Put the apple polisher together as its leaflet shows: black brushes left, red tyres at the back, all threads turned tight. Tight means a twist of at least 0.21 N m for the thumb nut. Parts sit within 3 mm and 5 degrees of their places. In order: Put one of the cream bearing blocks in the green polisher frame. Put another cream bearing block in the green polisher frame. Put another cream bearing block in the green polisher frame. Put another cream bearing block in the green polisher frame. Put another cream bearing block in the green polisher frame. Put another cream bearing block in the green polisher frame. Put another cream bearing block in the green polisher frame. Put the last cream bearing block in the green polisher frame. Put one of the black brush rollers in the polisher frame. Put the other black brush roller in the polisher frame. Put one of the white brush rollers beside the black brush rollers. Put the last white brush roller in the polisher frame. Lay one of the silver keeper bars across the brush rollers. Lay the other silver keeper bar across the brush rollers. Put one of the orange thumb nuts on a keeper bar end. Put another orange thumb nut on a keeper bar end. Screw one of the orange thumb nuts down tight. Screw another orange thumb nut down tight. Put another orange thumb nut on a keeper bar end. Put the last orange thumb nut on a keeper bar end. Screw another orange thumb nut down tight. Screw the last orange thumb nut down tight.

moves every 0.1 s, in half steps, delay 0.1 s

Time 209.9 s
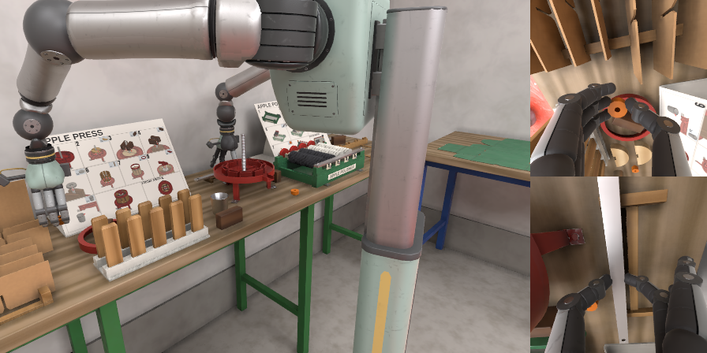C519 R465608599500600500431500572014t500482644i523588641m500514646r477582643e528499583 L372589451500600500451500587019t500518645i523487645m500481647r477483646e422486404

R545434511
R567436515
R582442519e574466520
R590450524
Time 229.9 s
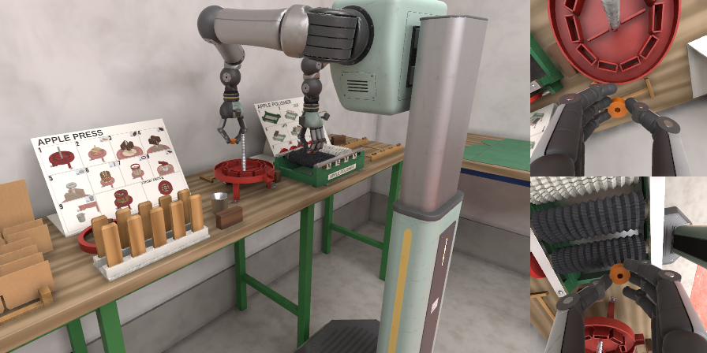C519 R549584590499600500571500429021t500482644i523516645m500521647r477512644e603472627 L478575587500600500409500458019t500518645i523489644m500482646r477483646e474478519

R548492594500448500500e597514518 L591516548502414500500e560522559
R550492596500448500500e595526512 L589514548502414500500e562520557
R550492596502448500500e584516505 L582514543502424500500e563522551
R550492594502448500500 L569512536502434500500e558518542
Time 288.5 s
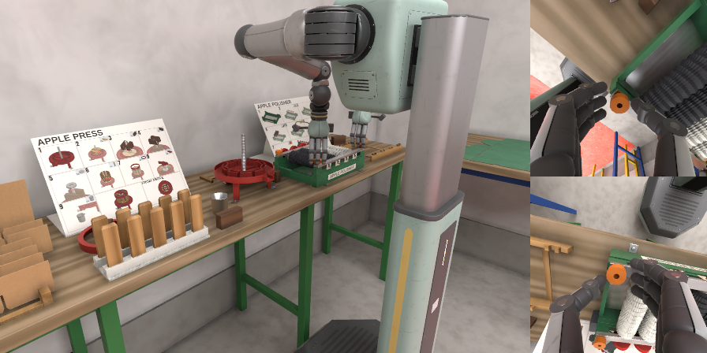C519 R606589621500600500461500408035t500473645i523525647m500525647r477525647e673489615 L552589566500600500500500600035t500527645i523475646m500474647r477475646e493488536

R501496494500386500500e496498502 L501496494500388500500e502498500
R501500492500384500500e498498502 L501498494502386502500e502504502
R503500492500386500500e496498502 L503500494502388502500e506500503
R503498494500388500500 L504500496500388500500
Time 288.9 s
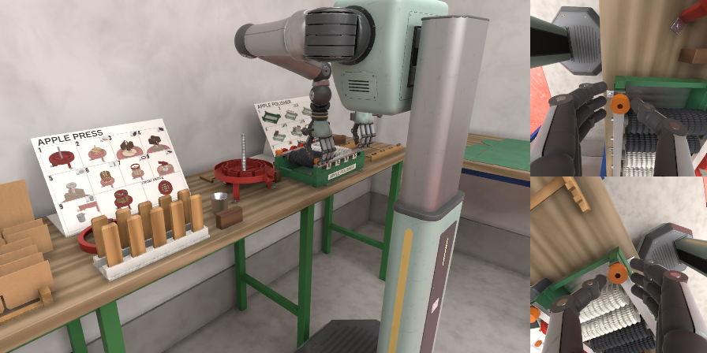C519 R606589620500600500544500410035t500473645i523525647m500525647r477526647e673489615 L553589565500600500426500567035t500527645i523475646m500474647r477475646e493488535

R504496496500388500500e500500500 L504498498500390500500e506498503
R505498494500386500500e500500500 L504498496500388500500e506498503
R504498496500386502500e502490500 L504498498502388500500e506496505
R504498496500388502500 L504500498502390500500e504500502
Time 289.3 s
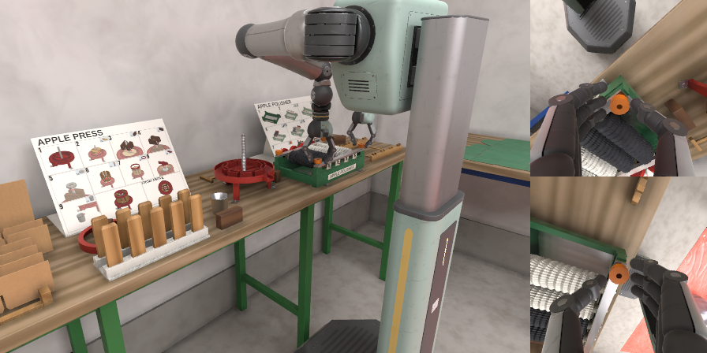C519 R607589619500600500599500484035t500473645i523525647m500525647r477526647e674488615 L554589565500600500402500480035t500527645i523475646m500474647r477475646e494488536

R504496498500388500500 L504498500500390502500e506506503
R504498498500384498500e500502502 L502498500500386500500e504500504
R502498502500386500500 L502498500502386500500
R502498500500392500500t500501500i500498500m500498500r500498500 L502498500502394500500t500499500i500501500m500502500r500501500e500518500
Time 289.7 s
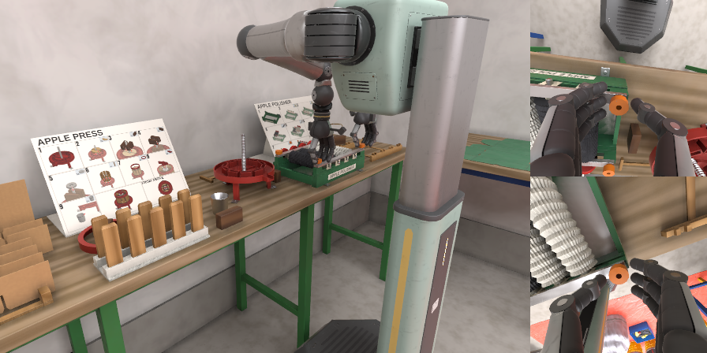C519 R608589620500600500584500554035t500473645i523525647m500525647r477526647e674489614 L555589566500600500440500420035t500527645i523475646m500474647r477475646e495488536

R502498498500414500500t500505500i500495500m500495500r500495500 L500500500500416500500t500495500i500504500m500505500r500504500
R500498498500444500500i500495500m500495500 L500498500500444500500m500505500
R500498498500470500500t500505500i500495500m500495500r500495500 L500498498500470500500t500496500i500504500m500505500r500504500
R500498498t500505500i500496500m500500499r500495500 Lt500496500i500504500m500505500r500504500
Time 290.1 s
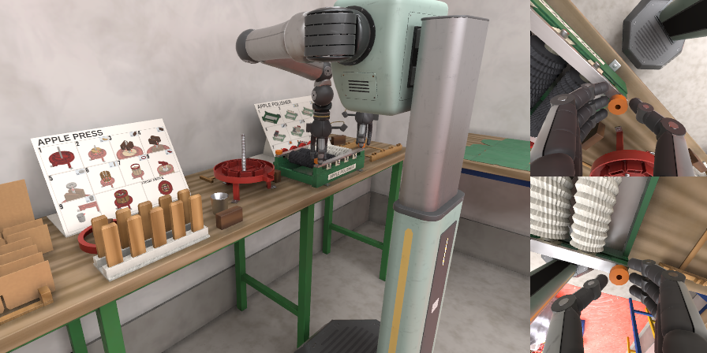C519 R608589620500600500534500594028t500476645i523521647m500522647r477521647e675489614 L555589566500600500501500400028t500523645i523478646m500478647r477478646e494492536

Rt500501500i500499500m500499500r500499500 Lt500496500i500504500m500500499r500504500
Rt500507498i500497499m500495499r500497499 Lt500496499i500501500m500503499r500501500
R500498498500504500500t500514494i500493497m500490497r500494497 L498500496500504500500t500488495i500505498m500508497r500505498
R498498498500520500500t500520491i500490496m500487496r500491496e495494506 L500500496500518500500t500480491i500509497m500514496r500509497
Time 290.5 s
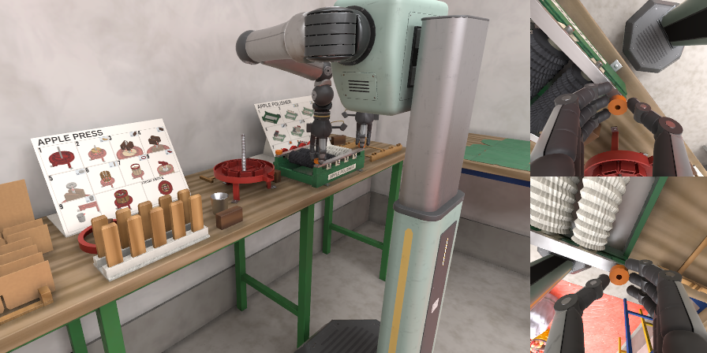C519 R608589620500600500532500595026t500478645i523518647m500522647r477518646e675489614 L555589566500600500503500400025t500521645i523482646m500478647r477481646e494492536

R498498498500540500500t500518492 L500498496500538500500
R498498498500572500500t500518492m500486495 L498498496500570500500t500481492i500507498m500517495r500508498
R498498496500600500500t500519493i500494499m500484495r500497500 L498498496500598500500r500507498
R496498496502614500500t500518493 L498498498500612500500t500483493i500501500r500506498e509466507
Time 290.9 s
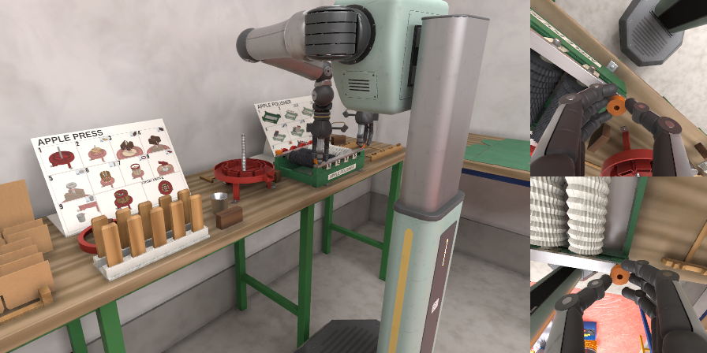C519 R608589620500600500558500581023t500481643i523512644m500522647r477510643e675488614 L555589566500600500474500403022t500518643i523490644m500479647r477485645e494490536

R498498498502616500500e493498507 L498498498500614498500t500485494m500516495
R498498498500616500500t500516493i500495498 L498496498500612498500t500486495i500498501m500514496r500504499
R498498498500616500500t500514495m500485496r500501501 L498498500500612500500t500487495
R498498496500614500500t500512496i500497499m500486496r500503501 L500498500500612500500t500488496i500498501m500513497r500503499e515464506
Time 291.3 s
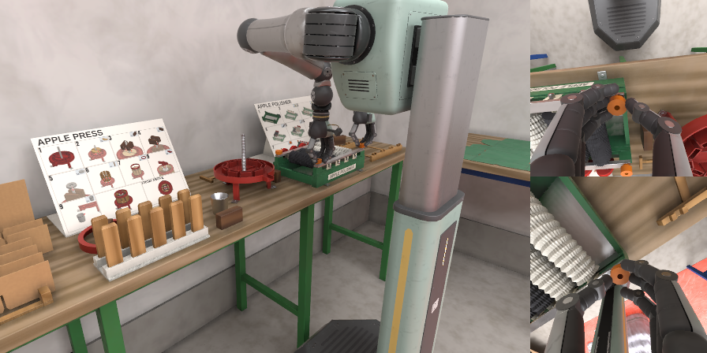C519 R607589620500600500600500500023t500482644i523512645m500522647r477508643e674488615 L554589565500600500408500462022t500519644i523491644m500479647r477485645e496482537

R498498496500614500500t500511496i500498499e491500507 L500498500500614500500t500488496i500498501m500512497r500502499
R498498496500614500500t500510496m500488496r500503501 L500498500500614498500t500489496m500511497
R498498498500616500500t500510497i500499500m500489497 L500498500500614498500t500489496i500498500r500501499
R498498496500614500500t500509497r500502501 L502498500500612498500t500490496i500498500m500510497r500501500
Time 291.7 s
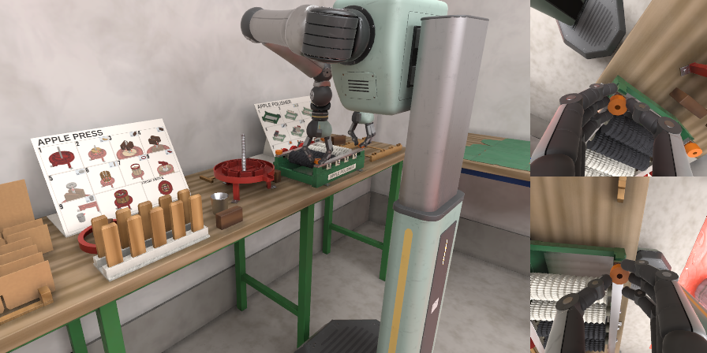C519 R606589620500600501574500433023t500481644i523512645m500521647r477511644e673488615 L553589565500600500406500533022t500519644i523489645m500480647r477485645e498475538

R498498496500616500500m500490497 L502498500500614500500t500491497i500498500e512488503
R498498498500614500500e493496505 L504498500498614500500r500501500e508496503
R498498498500614500500t500509497i500501500m500491498r500501500 L504498500498614498500e506502503
R498498498500614500500m500492498 L504498498500612498500e506500503
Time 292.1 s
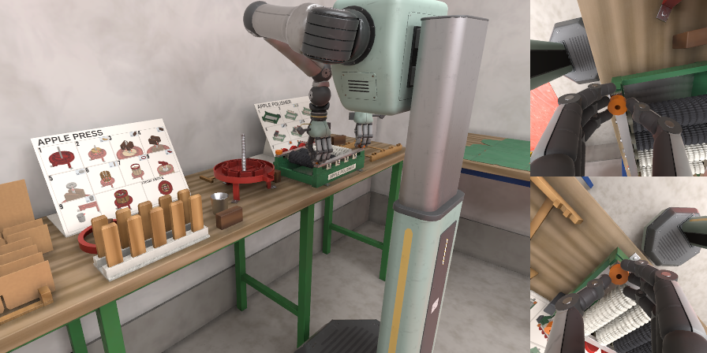C519 R606589621500600501498501400023t500480645i523512645m500521647r477513645e673488615 L552589566499600500460500592022t500520645i523487645m500480647r477485645e500472538

R500498498500612500500 L506498499500612498500e504504502
R500498496500614500500 L506498497498614498500e502508502
R500498496500614502500i500499499 L506498497498612498500e504504502
R500500496500614502500i500499500 L507500495500612498500e506502503
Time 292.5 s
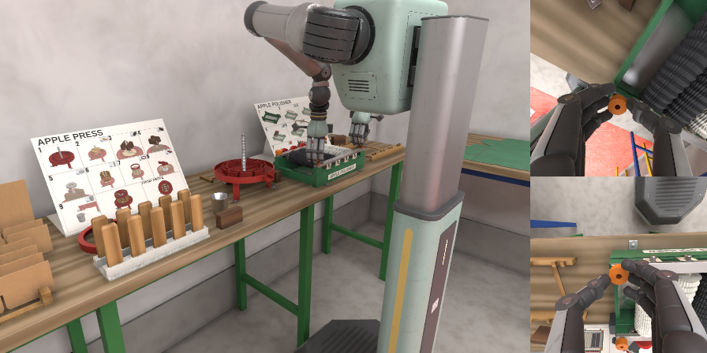C519 R607589622501600500424501435023t500479645i523513645m500521647r477513645e673488615 L552589567500600500541500591023t500520645i523487645m500480647r477485645e500472538

R500498496502614500500t500511496 L507498495500612500500e506498503
R501498494502614500500i500499500m500491497r500499500 L505498492498614500500e502506502
R501498494500612500500 L505500492498612500500e502504502
R499498494500614500500 L505500492498612500500e500506502
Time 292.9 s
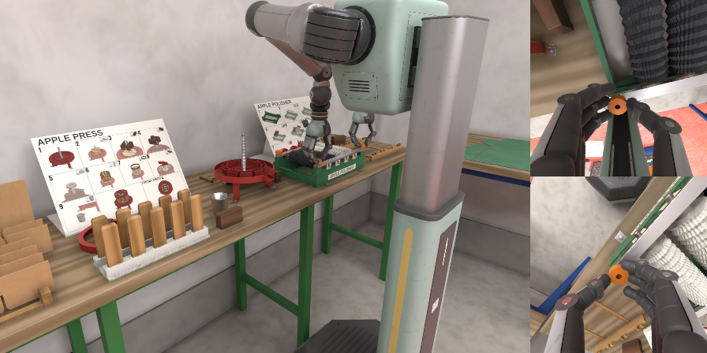C519 R608589622500600500401500514023t500480645i523513645m500521647r477513645e674488615 L553589568500600500595500532023t500520645i523487645m500479647r477485645e501472539

R499498494502614500500 L503498492498612500500e504500502
R499498494502614500500 L503500490498614500500e504502502
R499498494502610502500t500508498m500493498 L501500490500610500500t500493498m500508498e510492503
R498498496502586500500t500502499i500499500m500497499 L499498492500586500500t500498499m500503499r500501500
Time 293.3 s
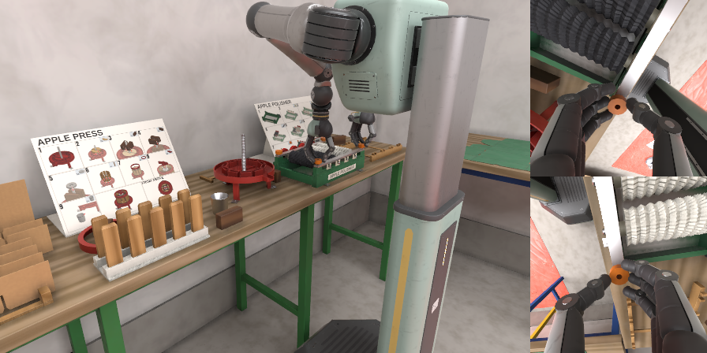C519 R609589621501600500444500583023t500480644i523513645m500521647r477512645e674488614 L555589568500600500588500452023t500520645i523487645m500479647r477485645e502473539

R496498496500558500500t500499500i500501500m500499500 L499498494500558500500t500501500m500499500r500499500
R496498498500530500500m500501500r500501500 L496500496498528500500i500499500
Rt500499500i500502500r500502500 L496500496500510500500t500501500i500498500r500498500
Rt500499500m500501500 L496498496500502500500t500501500i500498500m500499500
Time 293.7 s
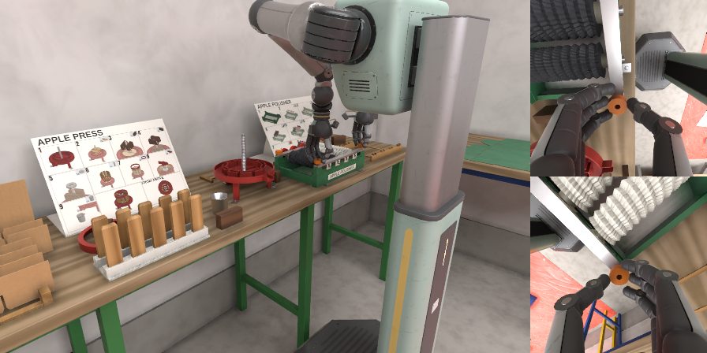C519 R608589621500600500488500599026t500478645i523513645m500522647r477512645e674488614 L555589567500600500558500418026t500521645i523486645m500478647r477485645e504470539

Rt500497500i500504500m500503500r500504500 Lt500503500i500496500m500497500r500496500
Rt500494500i500509501m500505500r500509501 Lt500506500i500492501m500495500r500493501
Rt500494500i500509501m500503500r500509502 Lt500506500i500492502m500497500r500493501
R502498498500496500500t500497500i500507501r500508501 L502500498500496500500t500504500i500493502m500499500
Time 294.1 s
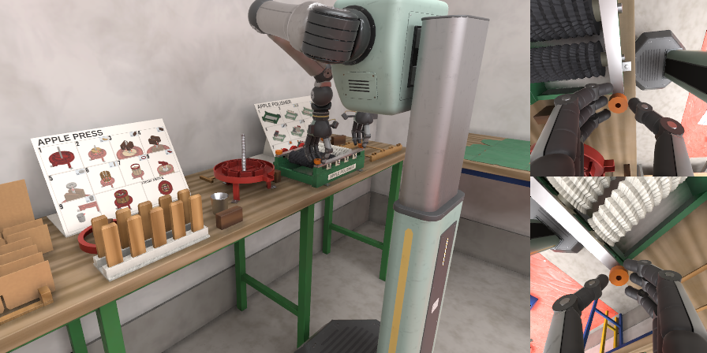C519 R608589621500600500488500599032t500475645i523517645m500525647r477517645e674488614 L554589567500600500557500418032t500524645i523482645m500475647r477481646e504470539

R502498498500480500500i500504501m500499500 L502500498500480500500t500501500i500496501m500500499r500497500
R500498498500456500500t500501500 L500498498502458500500r500498500
R498498498500424500500i500502500m500499499 L496498498502426500500m500500499
R496498500500400500500i500501500 L496500498500402500500i500499500
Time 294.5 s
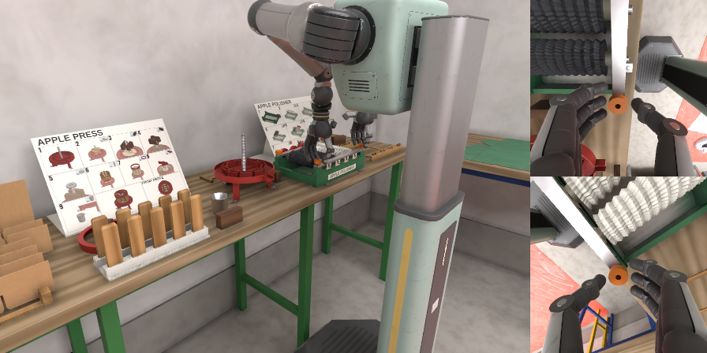C519 R608589621500600500472500596036t500472645i523524647m500526647r477525646e674489614 L554589567500600500569500428036t500528645i523476647m500474647r477476646e503471539

R496498500500388500500 L496500498500390500500
R498498500500388500500 L496498498500390502500
R496498500500388500500 L498498496500390502500
R496498498500386500500e493496507 L498500496502390500500
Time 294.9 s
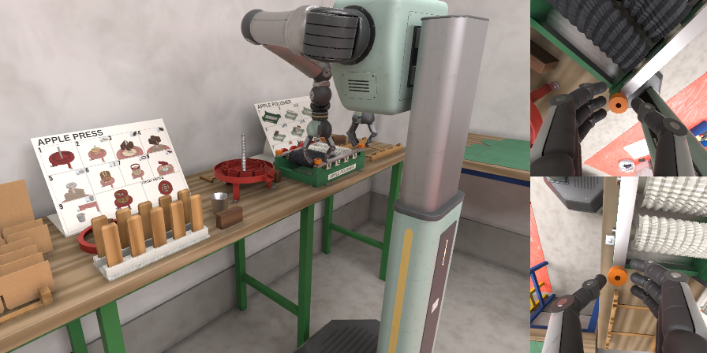C519 R607589621500600500412500548035t500473645i523525647m500525646r477525646e674489614 L553589567500600499600500497036t500528645i523475647m500474646r477475646e498479538

R496498496498384500500 L497500494502388500500
R494498495500386500500 L497498494502390502500
R496500496500388500500 L499498494500390502500
R496498496500386500500 L499500494500388500500e494516497
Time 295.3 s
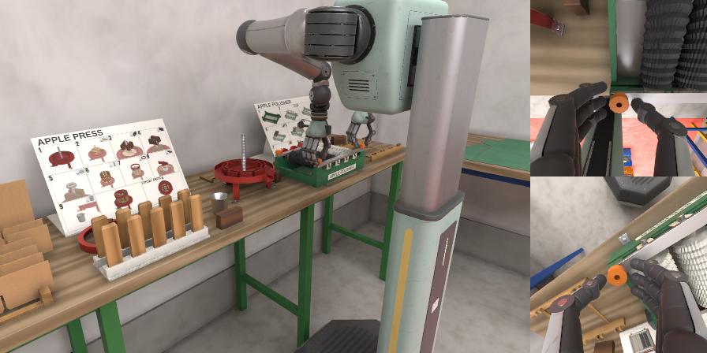C519 R607589621500600500406500466035t500473645i523525647m500525646r477525646e673488615 L553589567500600500570500571036t500528645i523475647m500474646r477475646e494486536

R499498494500386500500 L499500494502388500500e498500500
R499498492500384500500e496494504 L499498492502388502500e502496502
R499498492498384500500e495496506 L503498492500388500500e500500502
R499498494500386500500e498496502 L503498494500390500500e498508502
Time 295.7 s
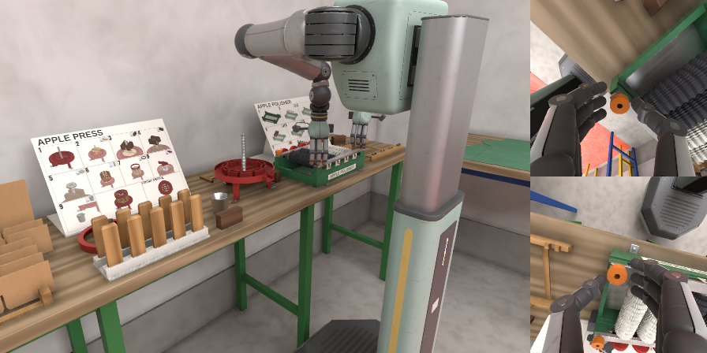C519 R606590621500600500464500407035t500473645i523525647m500525646r477525646e673488615 L552589566500600500494500600036t500528645i523475647m500474646r477475646e493488536

R501498494500386500500 L501500494500388500500e500500500
R503496494500388500500 L503498494502388502500e506500505
R503498492500386500500 L505498494502388502500e506504505
R505498494500388500500 L504498496500390500500e504498502
